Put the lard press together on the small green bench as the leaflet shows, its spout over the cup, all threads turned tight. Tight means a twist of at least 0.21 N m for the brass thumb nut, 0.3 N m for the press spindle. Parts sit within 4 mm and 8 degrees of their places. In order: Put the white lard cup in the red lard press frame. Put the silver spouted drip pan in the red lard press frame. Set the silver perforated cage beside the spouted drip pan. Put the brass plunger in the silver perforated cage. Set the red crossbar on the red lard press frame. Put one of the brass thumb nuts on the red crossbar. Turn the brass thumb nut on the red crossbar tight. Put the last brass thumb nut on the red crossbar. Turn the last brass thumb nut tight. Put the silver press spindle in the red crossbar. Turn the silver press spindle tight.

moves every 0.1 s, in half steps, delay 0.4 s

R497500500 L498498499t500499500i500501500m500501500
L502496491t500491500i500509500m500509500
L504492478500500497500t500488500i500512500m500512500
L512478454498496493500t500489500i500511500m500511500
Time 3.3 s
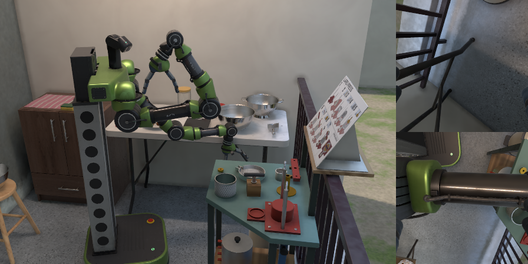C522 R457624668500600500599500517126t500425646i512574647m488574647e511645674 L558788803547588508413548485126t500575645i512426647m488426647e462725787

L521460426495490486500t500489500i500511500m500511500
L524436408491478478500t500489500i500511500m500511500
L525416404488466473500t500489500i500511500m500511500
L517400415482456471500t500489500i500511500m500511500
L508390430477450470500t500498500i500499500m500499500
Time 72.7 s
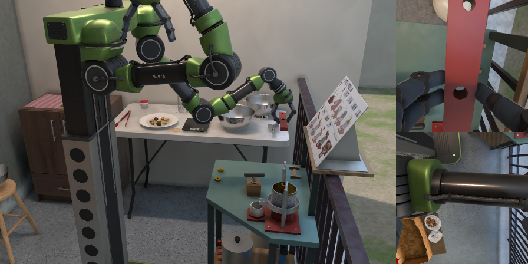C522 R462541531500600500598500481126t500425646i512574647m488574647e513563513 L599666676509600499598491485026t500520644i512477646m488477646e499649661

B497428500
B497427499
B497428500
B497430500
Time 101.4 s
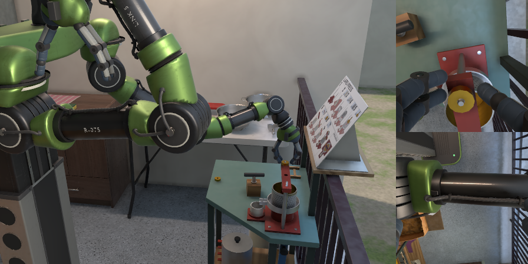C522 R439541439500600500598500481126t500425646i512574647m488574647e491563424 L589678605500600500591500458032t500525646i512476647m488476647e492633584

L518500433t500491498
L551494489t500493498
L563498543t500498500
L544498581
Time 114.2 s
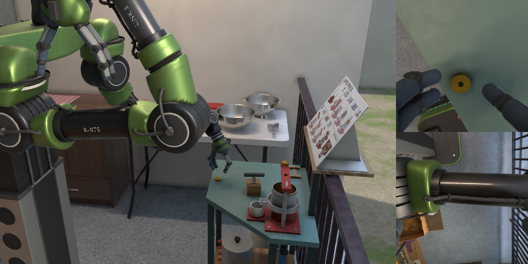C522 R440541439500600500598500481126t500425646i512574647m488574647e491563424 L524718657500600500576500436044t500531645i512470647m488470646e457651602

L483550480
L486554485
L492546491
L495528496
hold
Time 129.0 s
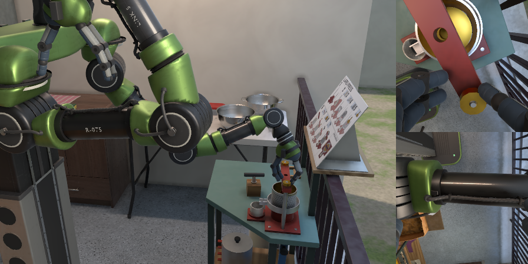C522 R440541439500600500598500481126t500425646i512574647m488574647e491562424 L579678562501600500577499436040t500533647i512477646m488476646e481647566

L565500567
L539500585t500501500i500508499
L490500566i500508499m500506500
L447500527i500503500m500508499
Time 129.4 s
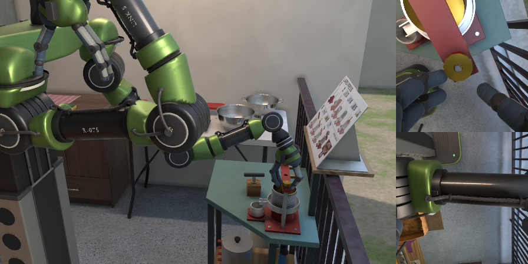C522 R439541438500600500598500481126t500425646i512574647m488574647e491563424 L581678555500600500577500436035t500524645i512469647m488476646e484645563

L423500472i500501500m500503500
L428494433i500499500m500501500
L464496418m500499500
L500498430t500491499
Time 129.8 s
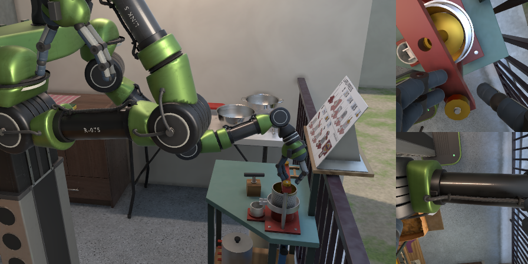C522 R440541439500600500598500481126t500425646i512574647m488574647e491563424 L583678565500600499577500436032t500525645i512477647m488476647e486643567

L547496478t500494499
L573500526t500498500
L565502567
L538500582t500501500i500507499
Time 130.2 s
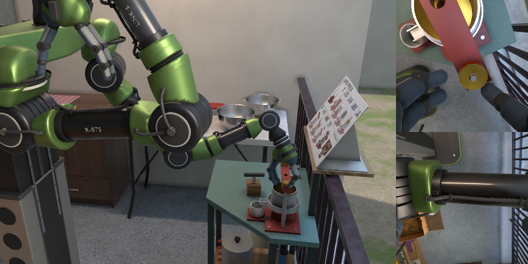C522 R439541439500600500598500481126t500425646i512574647m488574647e491562424 L576678555501600500577499436033t500526645i512476647m488476647e480649563

L501500546i500508498m500506499
L466500495i500503500m500508499
L459500469i500501500m500503500
hold
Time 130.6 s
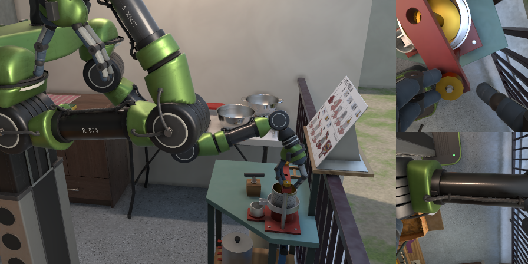C522 R439541438500600500598500481126t500425646i512574647m488574647e491563424 L585678561500600500577500436036t500525645i512474647m488470647e488642566

Lm500499500
L492498497
hold
hold
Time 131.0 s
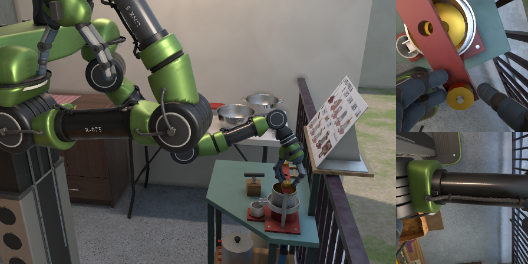C522 R440541439500600500598500481126t500425646i512574647m488574647e491563424 L581678560500600500577500436032t500525645i512476647m488477647e484645565

hold
L519498525
L533498545
L509498544
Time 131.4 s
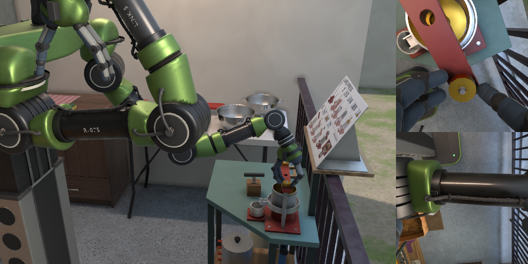C522 R440541439500600500598500481126t500425646i512574647m488574647e491563424 L581678560500600500577500436032t500525645i512476647m488476647e484645565

L467498517
L436500472
L434498432500500500500
L464498418
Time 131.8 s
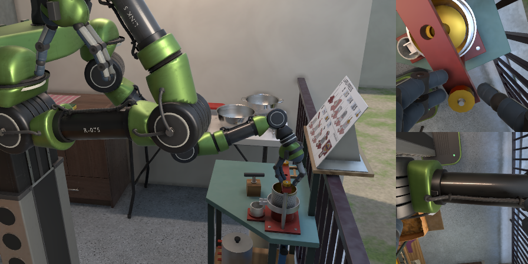C522 R439541438500600500598500481126t500425646i512574647m488574647e491563424 L584678565500600500577500436032t500525645i512476647m488476647e487643567

L500498427t500490499
L547494475t500493499
L572498524t500498500
L564500568t500501500
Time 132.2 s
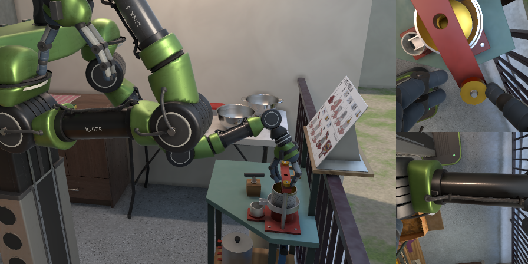C522 R440541439500600500598500481126t500425646i512574647m488574647e491562424 L576679558500600500577500436037t500530646i512476647m488476647e480649564

L538500586
L492500567i500508498m500505499
L449500527i500502500m500508499
L425498473500500500500m500503500
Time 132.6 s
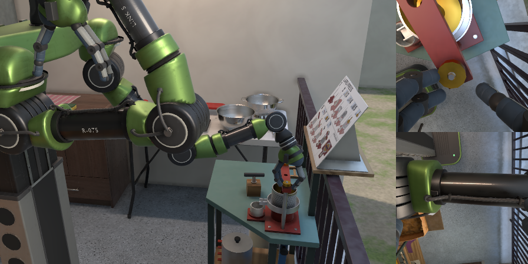C522 R439541438500600500598500481126t500425646i512574647m488574647e491563424 L583678557499600500577501436037t500524645i512470648m488471647e487643564

L428494433m500501500
L464496418
L500498427t500491499
L548496476t500494499
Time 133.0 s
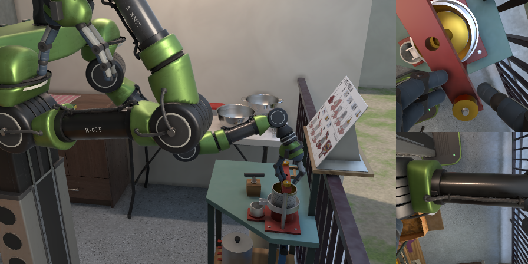C522 R440541439500600500598500481126t500425646i512574647m488574647e491563424 L581679565500600499577500436033t500526646i512476647m488476646e483646567

L573498526t500498500
L564500568
L536500585t500501500i500508498
L492498570i500510498
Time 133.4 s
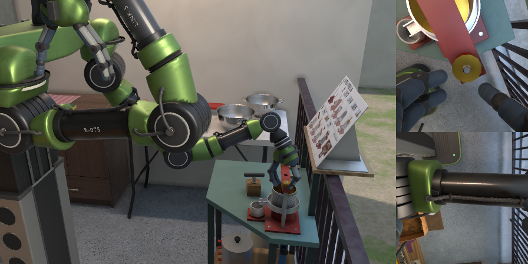C522 R439541438500600500598500481126t500425646i512574647m488574647e491562424 L578678554500600500577500436032t500525646i512476647m488476647e482647562

L456500532i500503499m500508499
L452500487m500503500
L475496461i500499500m500501500
L494496458
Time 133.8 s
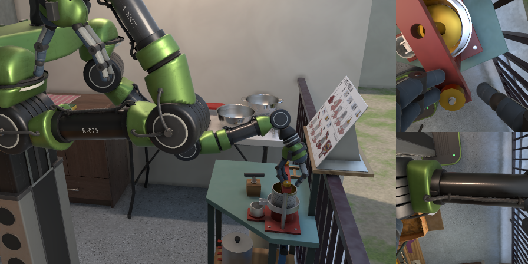C522 R440541438500600500598500481126t500425646i512574647m488574647e491563424 L585678564499600499577500436033t500525646i512476647m488474647e488641567

Lm500499500
Lt500497500
L500498497t500499500
hold
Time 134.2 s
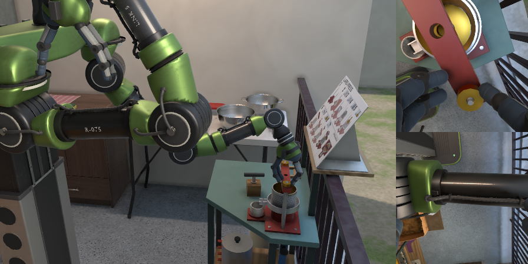C522 R439541439500600500598500481126t500425646i512574647m488574647e491562424 L581678562500600499577500436034t500527646i512476646m488477647e484645566

hold
hold
Lt500495500i500503500m500505500
Lt500494500i500504500
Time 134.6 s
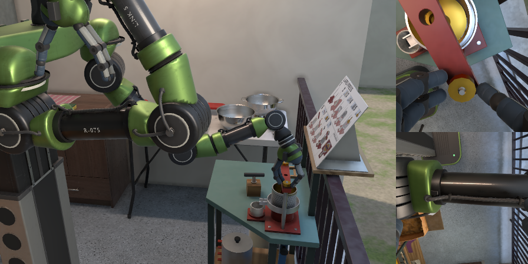C522 R440541439500600500598500481126t500425646i512574647m488574647e491563424 L581678560500600500577500436032t500525646i512476646m488476647e484645565

Li500504500m500505500
Lt500499500i500504501m500506500
Li500504501m500506500
Li500505500m500501499
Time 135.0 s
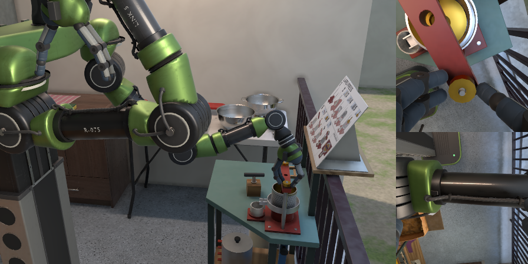C522 R439541439500600500598500481126t500425646i512574647m488574647e491563424 L581678560500600500577500436027t500522646i512478646m488479647e484645565

Lt500500499i500506499m500500499
Li500506499
Lt500491497i500505498m500507498
Lt500478491i500514494m500517494
L498498499500502500500t500472487i500520491m500522491
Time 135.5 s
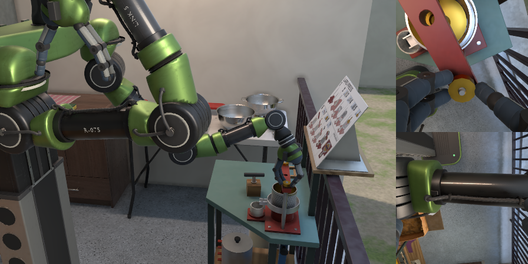C522 R439541439500600500598500481126t500425646i512574647m488574647e491563424 L581678560499600500577500436023t500523646i512484647m488481647e484645565

L498496499500514500500
L497496500500528500500t500474488i500520491m500522491
L497496500498540499500t500474488i500521491
L497496500498546499500t500470485i500523489m500525489
L497496500498550499500t500467482i500526487m500527487
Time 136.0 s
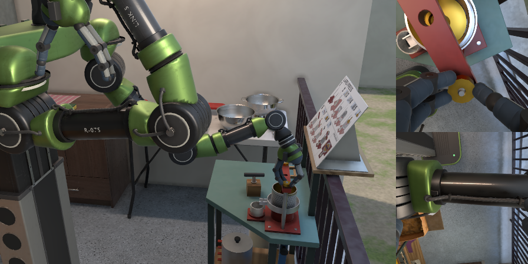C522 R440541439500600500598500481126t500425646i512574647m488574647e491563424 L581679560499600500576500435018t500519644i512485646m488483646e484645565

L497496500501548498500t500466481i500527486m500528486
L497496500501540498500
L497496500500532500500
L497496500498524499500
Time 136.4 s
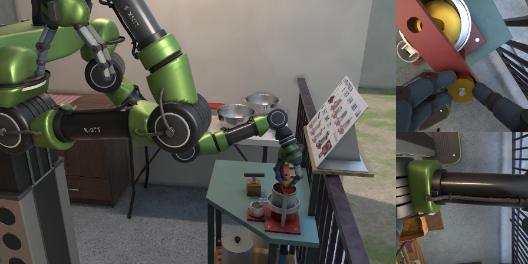C522 R440541439500600500598500481126t500425646i512574647m488574647e491563424 L581679560499600499560500420018t500519644i512485646m488484646e487643566

L497496500498520499500
L499496502498520499500
L499496502500518500500
L499496502500514500500
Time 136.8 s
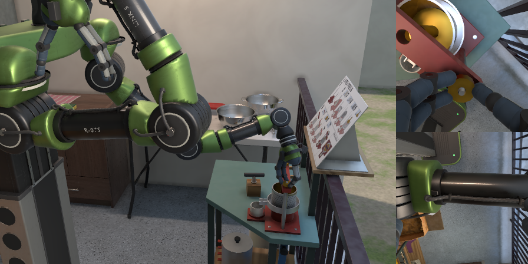C522 R440541439500600500598500481126t500425646i512574647m488574647e491563424 L581679560499600500544500410017t500519644i512485646m488484646e489641567

hold
hold
hold
Lt500474487i500521490m500522490
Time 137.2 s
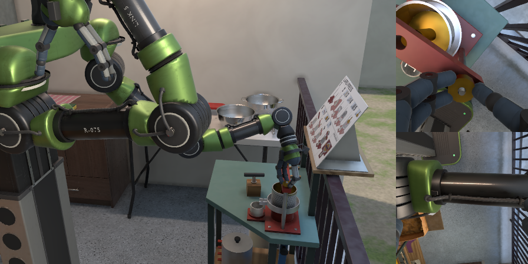C522 R439541439500600500598500481126t500425646i512574647m488574647e491563424 L581679560499600500537500407018t500519644i512485646m488484646e490639567

Lt500491497i500508498m500508498
Lt500501500i500499500m500499500
Lt500502500i500498500m500498500
Lt500502500i500497500m500497500
Lt500503500i500496500m500497500
L496498499t500506500i500491500m500493500
hold
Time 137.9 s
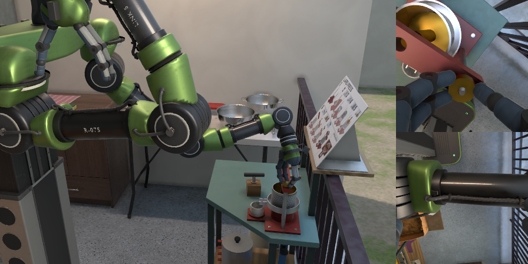C522 R439541439500600500598500481126t500425646i512574647m488574647e491563424 L581678560499600500536500407022t500522645i512484647m488482647e490639567

Lt500502501
hold
hold
hold
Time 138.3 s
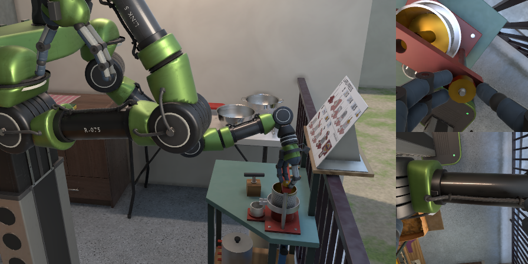C522 R440541439500600500598500481126t500425646i512574647m488574647e491563424 L581678560499600500535500406032t500526645i512478647m488477647e490639568

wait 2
L497496500
L497484500
L498466503
L495442514501504498500
L490428533501506498500
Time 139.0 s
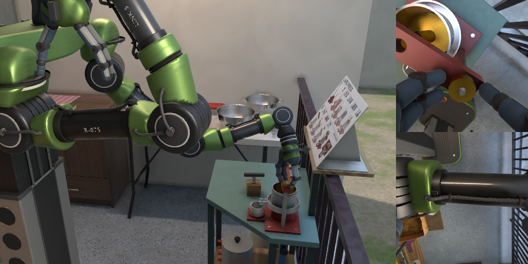C522 R440541439500600500598500481126t500425646i512574647m488574647e491563424 L581678560499600500535500406036t500527646i512474647m488474647e490639567

L480438565501512496500
L475462596502516494500
L467496620500520493500
L464524633502522491500
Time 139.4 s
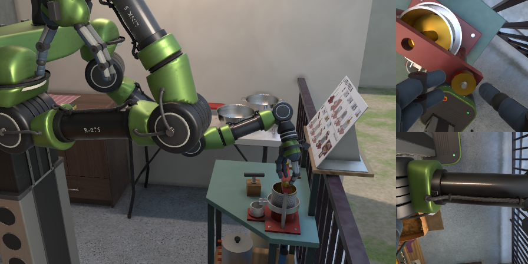C522 R440541439500600500598500481126t500425646i512574647m488574647e491563424 L581672561500600500533500406036t500527646i512474647m488474647e491638568

L464546636502524491500
L466558635503524492500
L465568632502522494500
L466572627502522494500
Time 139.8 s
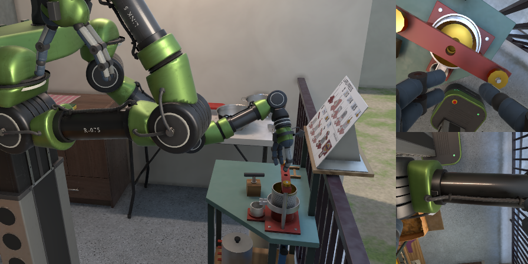C522 R439541439500600500598500481126t500425646i512574647m488574647e491563424 L577668578504600500524499403036t500527646i512474647m488474647e489638576

L465576626500522493500
L466578625502522491500
L467578620502520491500
L471574611500518493500
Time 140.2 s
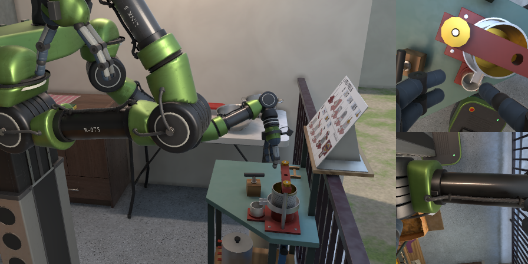C522 R440541439500600500598500481126t500425646i512574647m488574647e491563424 L572679599508600500512500401036t500527646i512474647m488474647e486639585

L476560587502514494500
L480544563501512496500
L487524533
hold
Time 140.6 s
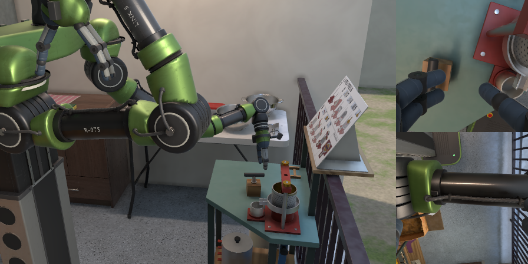C522 R440541439500600500598500481126t500425646i512574647m488574647e491563424 L567691618512599499501499400036t500527646i512474647m488474647e484636594

L496500505
hold
hold
hold
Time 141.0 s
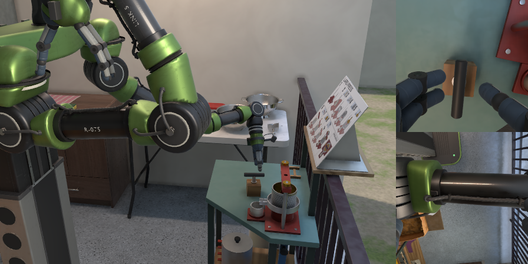C522 R440541439500600500598500481126t500425646i512574647m488574647e491563424 L565697626514599499496499400036t500527646i512474647m488474647e485633599

L490500497t500499500i500501500m500501500
L477506497
L460518497
L446530499500498500500
L451544498
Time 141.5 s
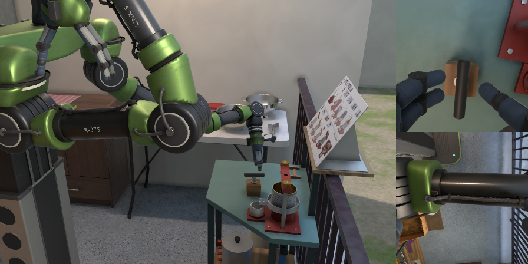C522 R440541439500600500598500481126t500425646i512574647m488574647e491563424 L565697627514599499496500400036t500527646i512474647m488474647e485633599

L466550499
L481546498
L491536498
L496522499
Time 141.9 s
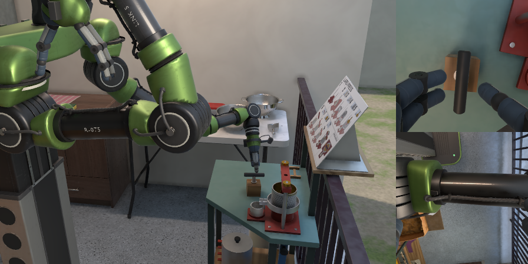C522 R440541439500600500598500481126t500425646i512574647m488574647e491563424 L560700627514599499496500400034t500526646i512475647m488475647e479639597

hold
hold
hold
hold
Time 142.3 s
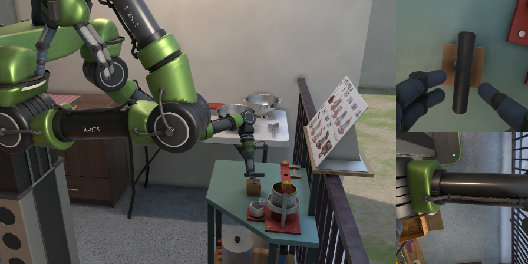C522 R440541439500600500598500481126t500425646i512574647m488574647e491563424 L557708627514599499496499400034t500526646i512475647m488475647e478640597

hold
hold
hold
L498496496
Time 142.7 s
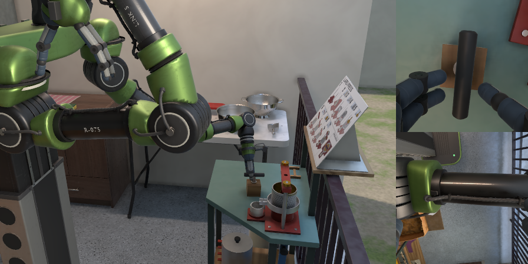C522 R439541439500600500598500481126t500425646i512574647m488574647e491563424 L557709627514599499496500400034t500526646i512475647m488475647e478640597

hold
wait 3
Lt500494500i500505500m500505500
hold
Lt500494500i500505500m500505500
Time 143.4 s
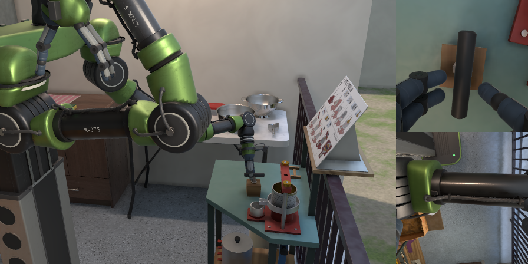C522 R440541439500600500598500481126t500425646i512574647m488574647e491563424 L557709627514599499496500400034t500526646i512475647m488475647e478640597

Lt500494500i500505500m500505500
Lt500494500i500505500m500505500
Lt500494500i500505500m500505500
Lt500494500i500505500m500505500
Lt500499500i500501500m500502500
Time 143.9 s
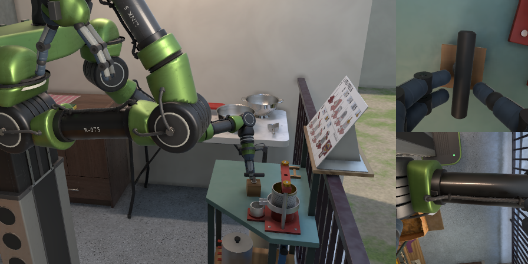C522 R440541439500600500598500481126t500425646i512574647m488574647e491563424 L557709627514599499496500400022t500519646i512481647m488480647e478640597

Lt500491496i500507498m500507498
Lt500482491i500513494m500513494
Lt500476487i500519492m500518492
Lt500478488m500518492
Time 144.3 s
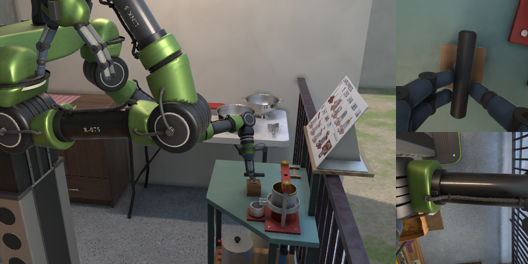C522 R440541439500600500598500481126t500425646i512574647m488574647e491563424 L557709627514599499496500400015t500515647i512484647m488484647e478640597

L497488498i500519492
L497476498m500518492
L497452498t500479490
L498424499
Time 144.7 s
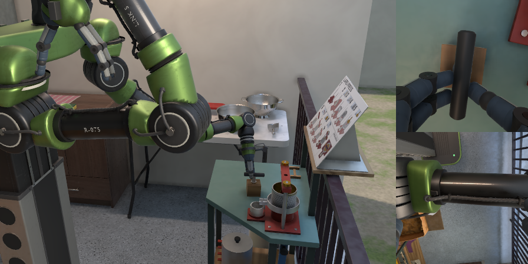C522 R440541439500600500598500481126t500425646i512574647m488574647e491563424 L557709627514599499496500400011t500513645i512484646m488485646e478640597

L498408496500496500500
L499408492501490498500
L503412477503478500500
L508410453503468500500
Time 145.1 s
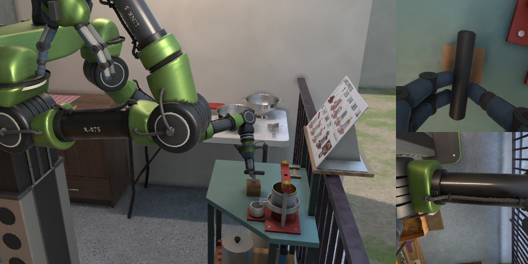C522 R440541439500600500598500481126t500425646i512574647m488574647e491563424 L557703627514599499496500400011t500513645i512484646m488485646e478641597

L513404430503460500500
L516402409503460500500
L523400397503460500500
L531402390503460500500
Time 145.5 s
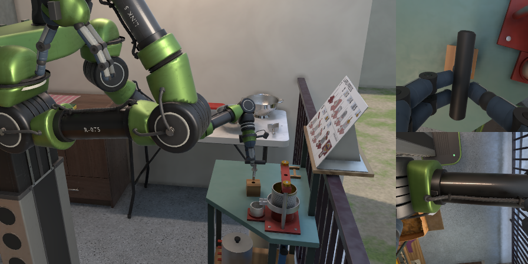C522 R440541439500600500598500481126t500425646i512574647m488574647e491563424 L557689624514599502506501400011t500513645i512484646m488485646e476643594

L541404390500460500500
L549410389500460500500
L556412389500458500500
L563416390501458498500
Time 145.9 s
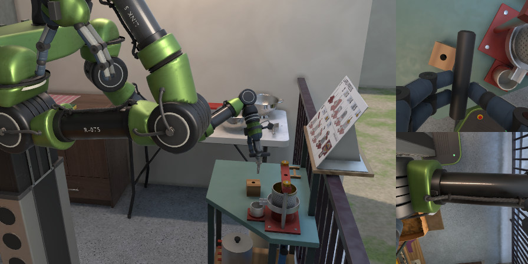C522 R440541439500600500598500481126t500425646i512574647m488574647e491563424 L561674610513599507527503404011t500513645i512484646m488485646e476647587

L565422394501460498500
L567434398501464498500
L558454414501470498500
L541478436501478498500
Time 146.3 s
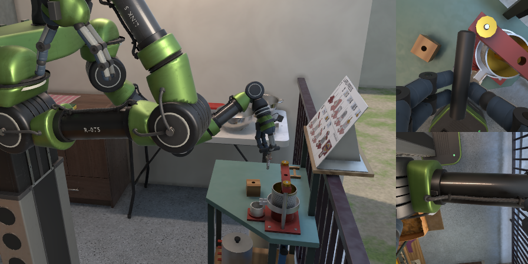C522 R440541439500600500598500481126t500425646i512574647m488574647e491563424 L570661593511599510548504412011t500513645i512484646m488485646e482645579

L522496461
L508502483
L501502496
hold
